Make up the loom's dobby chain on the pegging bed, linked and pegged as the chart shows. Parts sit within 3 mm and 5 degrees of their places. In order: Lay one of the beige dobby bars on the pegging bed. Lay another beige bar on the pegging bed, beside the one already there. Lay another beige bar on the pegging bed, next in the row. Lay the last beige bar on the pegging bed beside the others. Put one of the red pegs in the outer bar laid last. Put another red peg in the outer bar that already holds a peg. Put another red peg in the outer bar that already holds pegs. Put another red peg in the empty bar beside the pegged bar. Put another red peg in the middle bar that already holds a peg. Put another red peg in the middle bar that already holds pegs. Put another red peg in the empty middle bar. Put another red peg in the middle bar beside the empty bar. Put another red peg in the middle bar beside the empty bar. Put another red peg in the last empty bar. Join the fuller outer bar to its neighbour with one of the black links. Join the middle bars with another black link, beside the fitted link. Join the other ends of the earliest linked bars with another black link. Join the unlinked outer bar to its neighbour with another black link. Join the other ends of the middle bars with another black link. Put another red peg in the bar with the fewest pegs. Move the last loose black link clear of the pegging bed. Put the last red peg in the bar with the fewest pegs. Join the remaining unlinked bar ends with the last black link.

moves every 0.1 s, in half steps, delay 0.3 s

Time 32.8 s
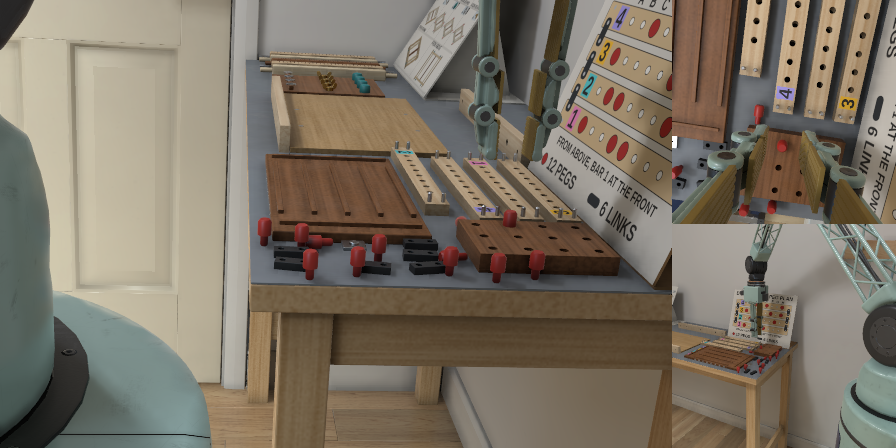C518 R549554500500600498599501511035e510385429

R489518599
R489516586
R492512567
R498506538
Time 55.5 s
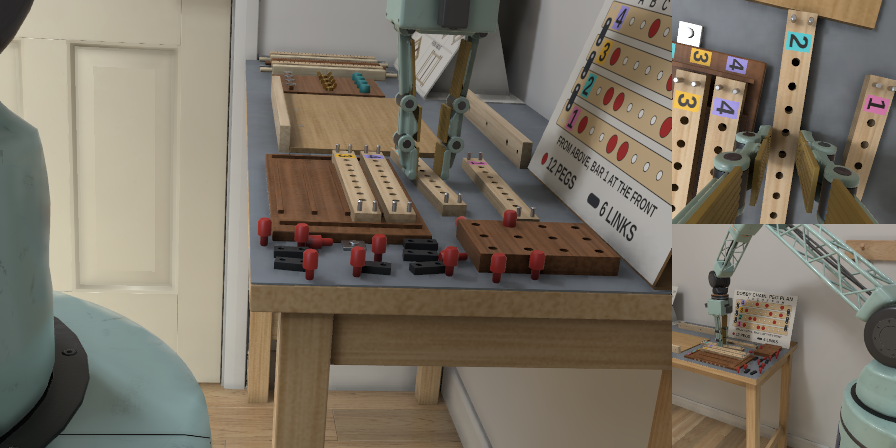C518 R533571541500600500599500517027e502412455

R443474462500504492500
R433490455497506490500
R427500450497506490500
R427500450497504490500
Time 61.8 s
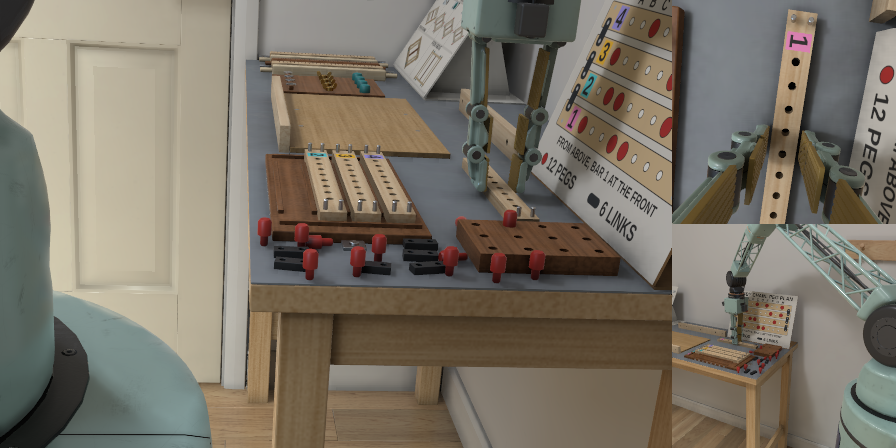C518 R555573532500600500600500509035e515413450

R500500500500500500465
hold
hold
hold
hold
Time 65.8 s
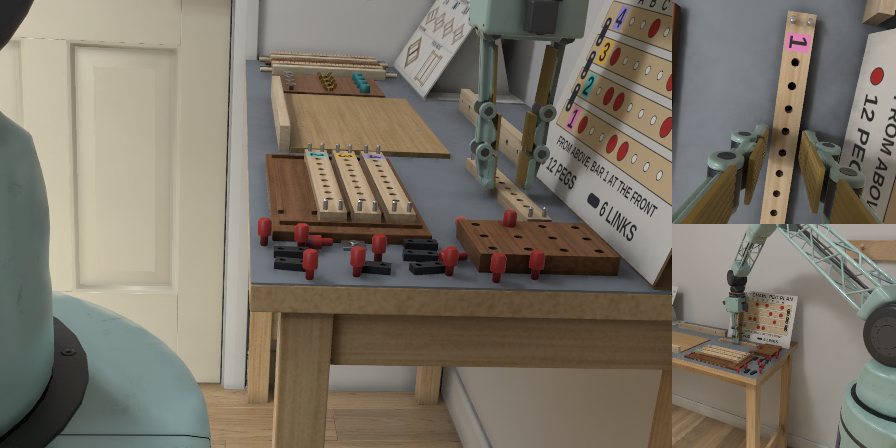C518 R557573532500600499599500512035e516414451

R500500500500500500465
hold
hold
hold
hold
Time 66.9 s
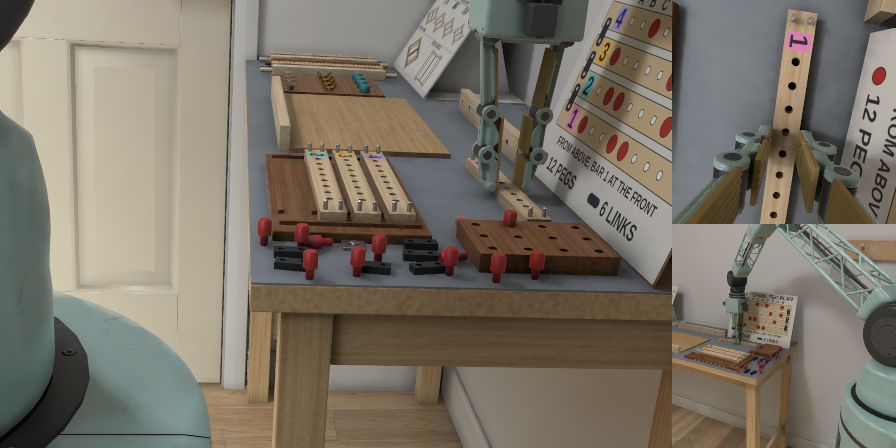C518 R557573532500600500599500512027e516414450

R449462490
R425476484498502494500
R409482480500502494500
R403490480498500494500
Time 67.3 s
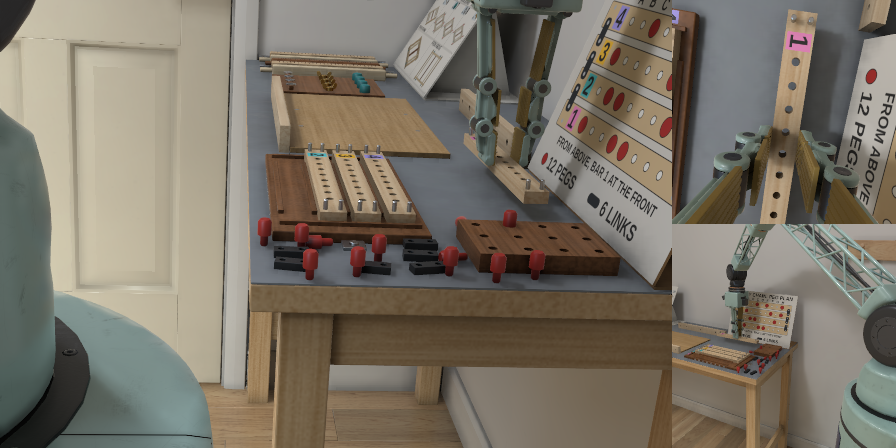C518 R552563531501600500599499512027e511405447

R404496478497500497500
R403500480497502497500
R403500480499502496500
R403498480499502496500
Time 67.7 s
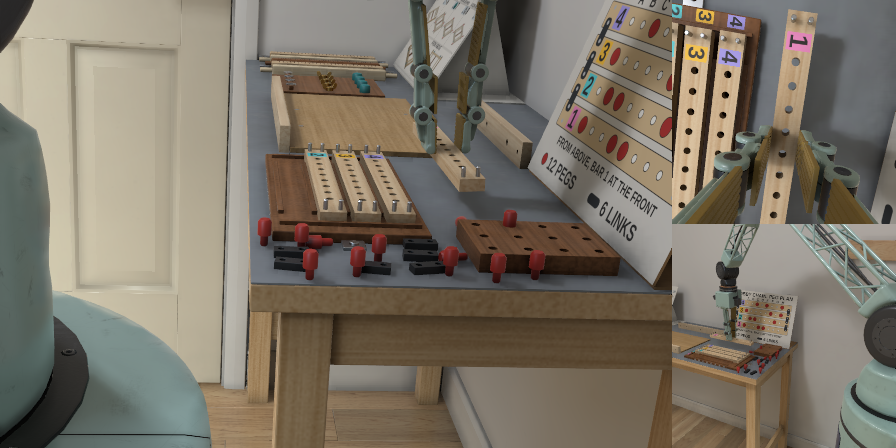C518 R532561526507600501599493511027e497395445

R404500478499502496500
R404500478499500496500
R407502479499500496500
R420502481497502497500
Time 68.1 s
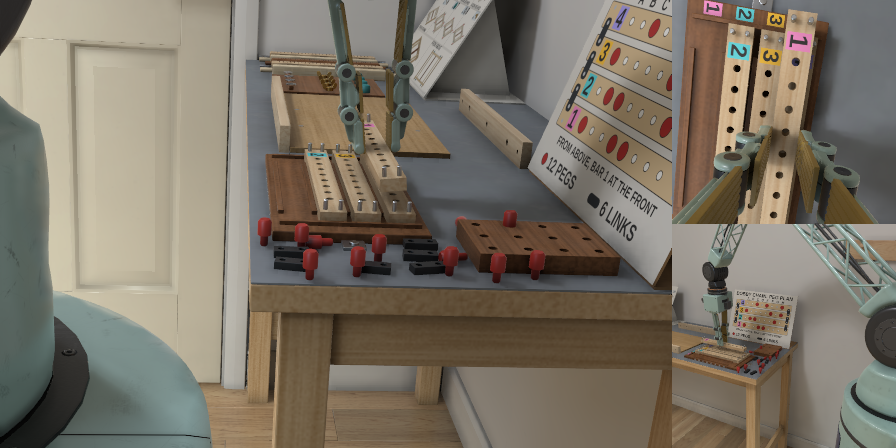C518 R510561522511599502599489509027e482389443

R438502487498502499500
R467502493
hold
R502502499
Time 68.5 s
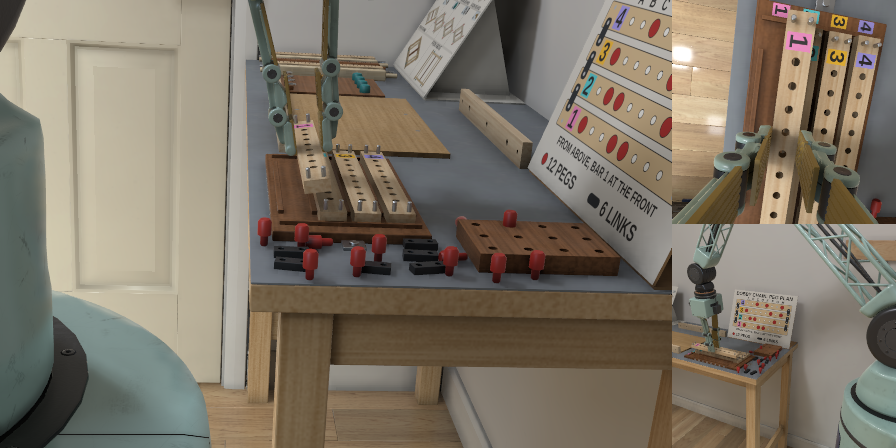C518 R492561518516599502598484508027e469386443

hold
R500502500
R500518500499500496500
R498536501500500494500
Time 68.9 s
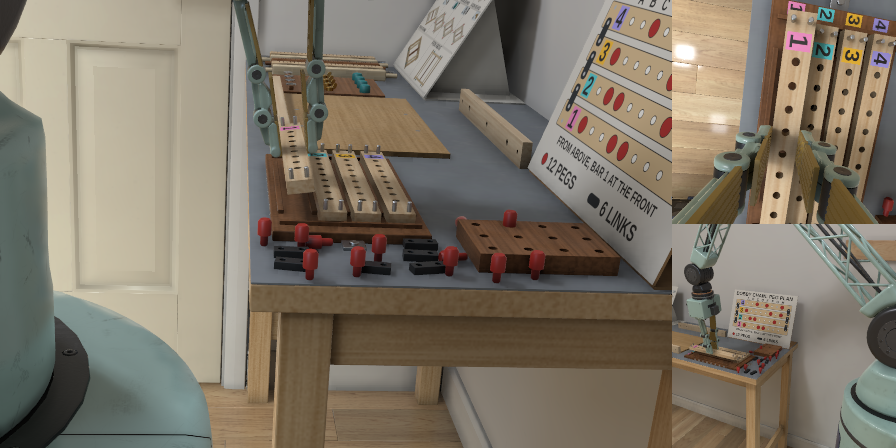C518 R491562517514599501599486508027e469386443

R498536501
R499522498
R500512500
R500508500
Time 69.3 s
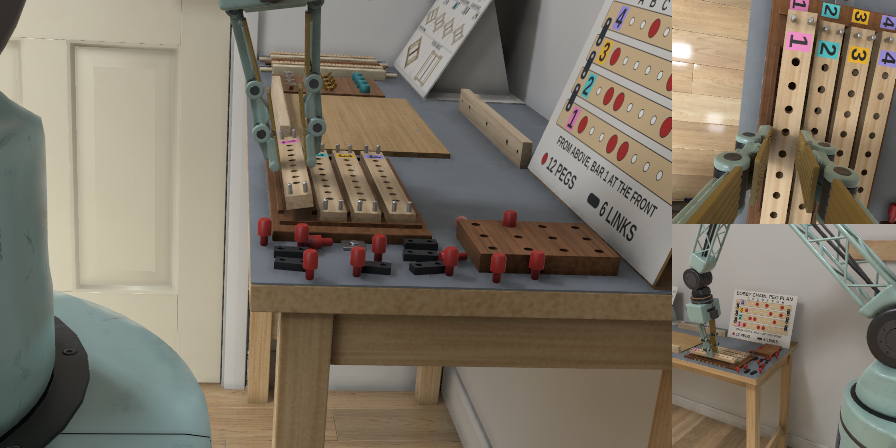C518 R491567518517599500598483508027e468390446

R501502498
hold
R500502500
hold
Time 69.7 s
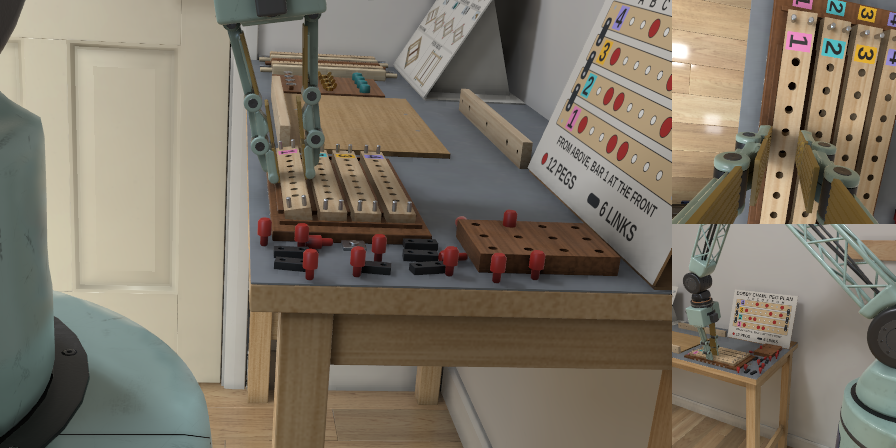C518 R491569517517599501598483508027e468391447

R500502500500500500510
R500502500500500500507
hold
hold
hold
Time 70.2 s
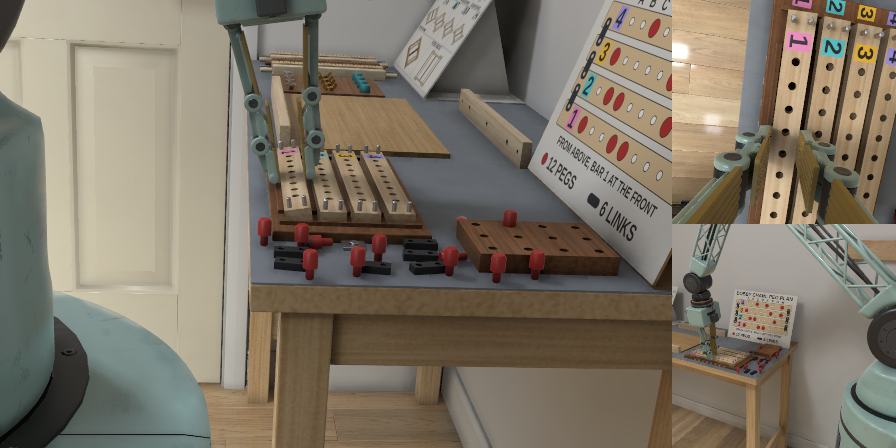C518 R491569517517599501598483508035e468391447

hold
R500476500
R499456496500500500489
R497458476499500502500
R496478455498500507500
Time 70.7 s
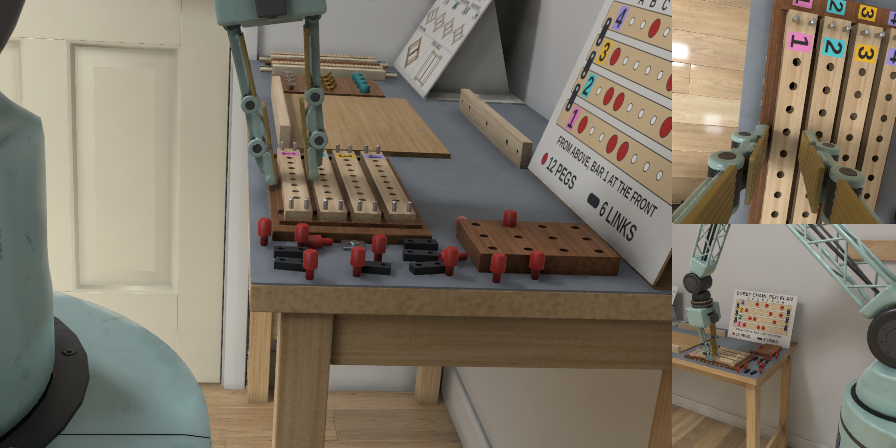C518 R491569517517599501598483508035e468390446

R495490431498500509500
R492496415499500511500
R491500409499500511500
R491500411497500511500
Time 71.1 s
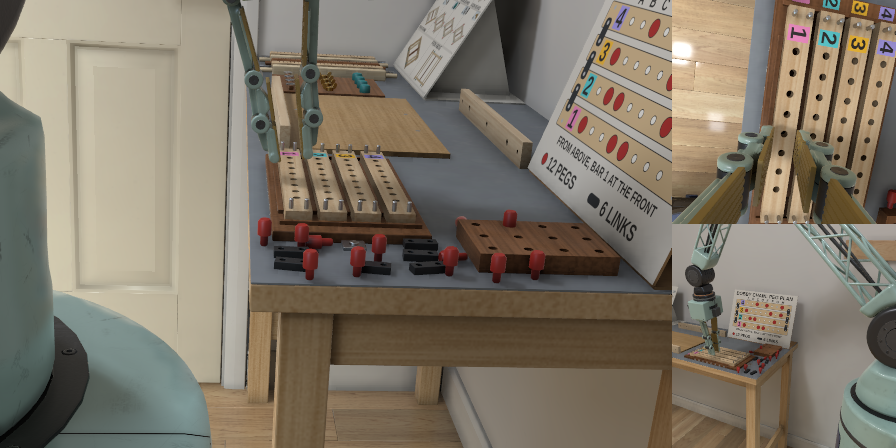C518 R490562510514599501599486508024e469382439

R491500409496500514500
R492500413496500514500
R494502423497500511500
R494506443496500507500
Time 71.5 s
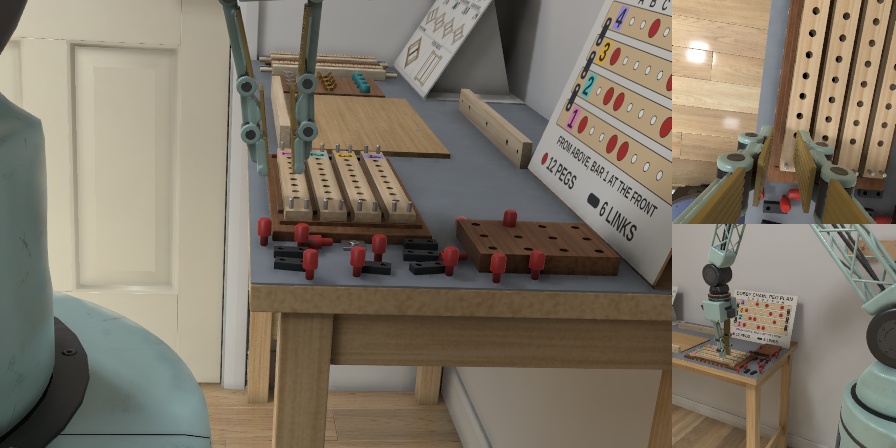C518 R488561491507600502599493509024e473374430

R498506470
R499502490
hold
hold
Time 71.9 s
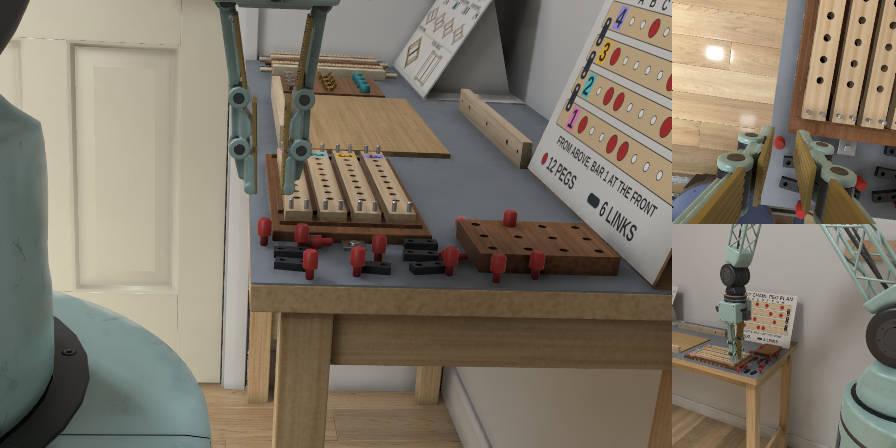C518 R487562476501600502600499509024e475371425

hold
hold
R499526498
R499548498
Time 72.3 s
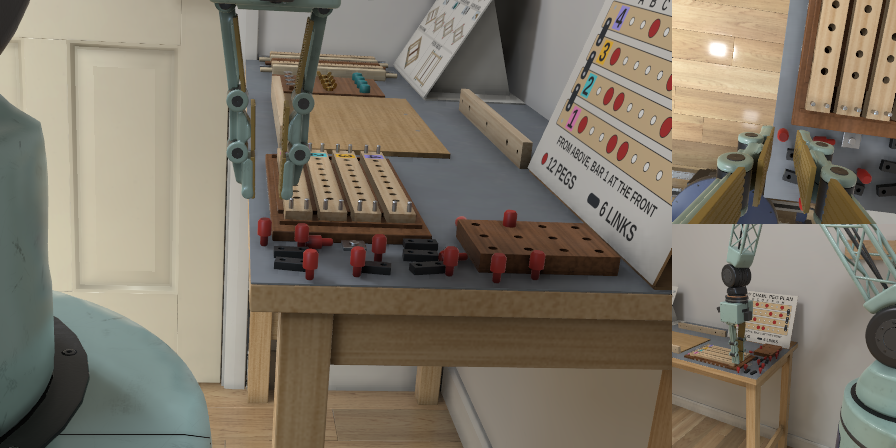C518 R487562476501600500600499509024e476371425

R500546500
R500526500
R500512500
R500508500
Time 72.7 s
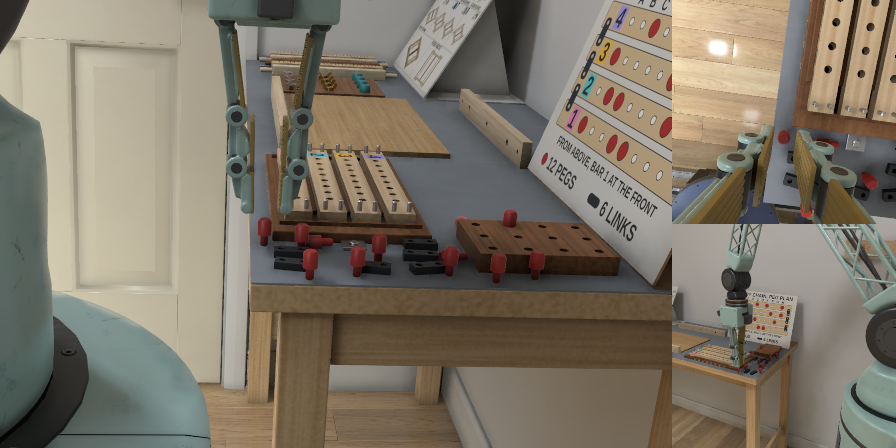C518 R487569476500600499600500509024e477376431

hold
R500502500
hold
hold
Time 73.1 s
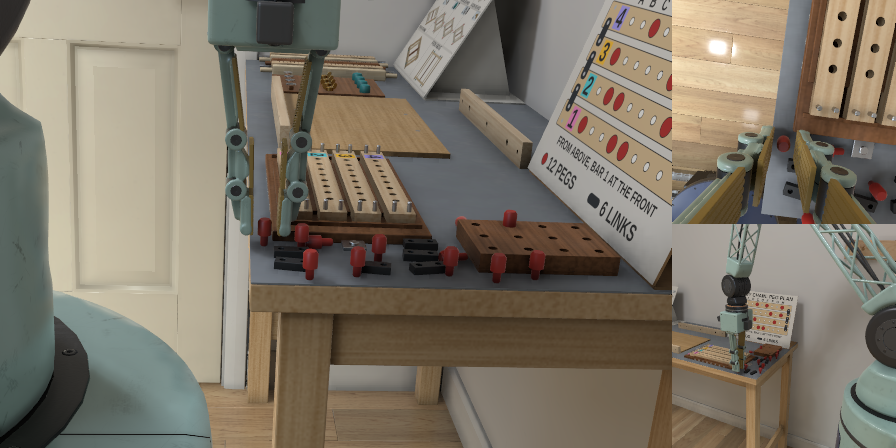C518 R487572475501600500600500509024e477377433

R500500500501500502476
hold
hold
hold
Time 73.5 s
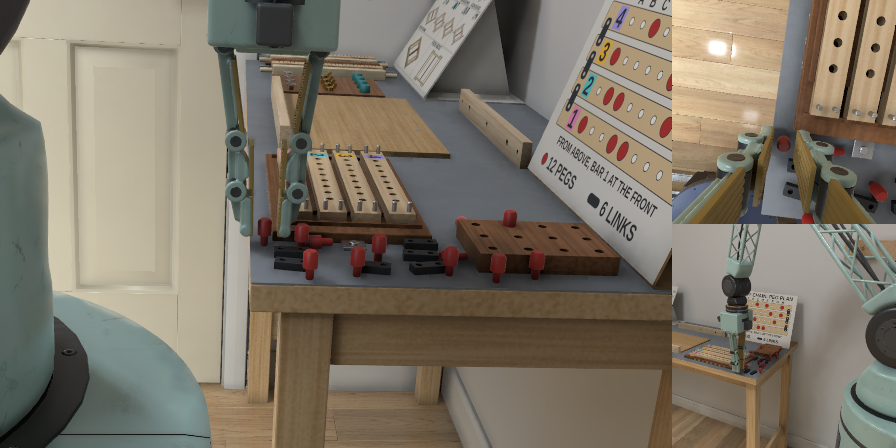C518 R487572475500600500600500509024e477378433

hold
hold
hold
hold
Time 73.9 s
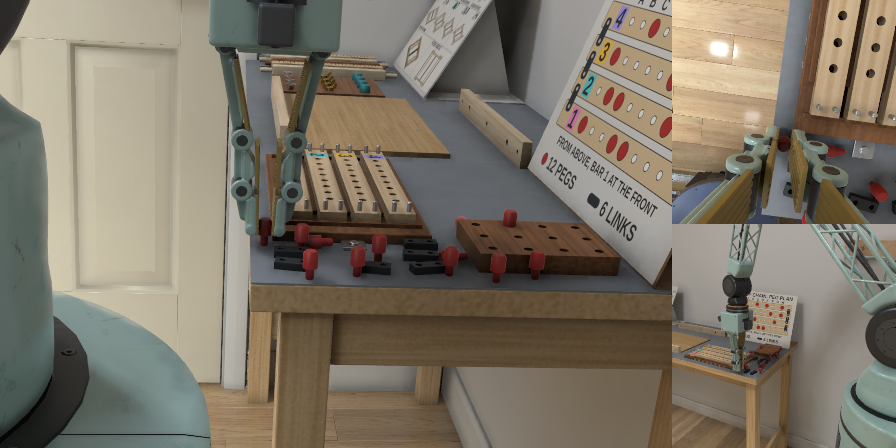C518 R487572475500600500600500509013e478378433

R500486500
R500470500
R500456500
R500454506
R502462529
R504474557
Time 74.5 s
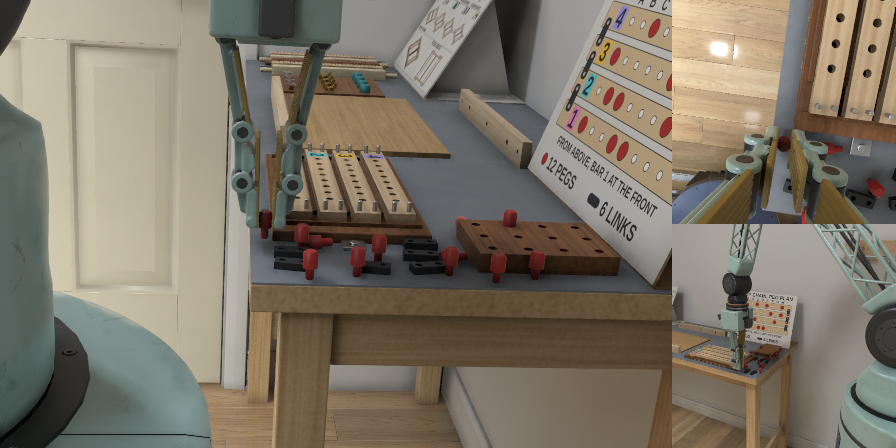C518 R487567475500600501600500509013e477374428

R505486584
R506490602
R507496610
R507502610
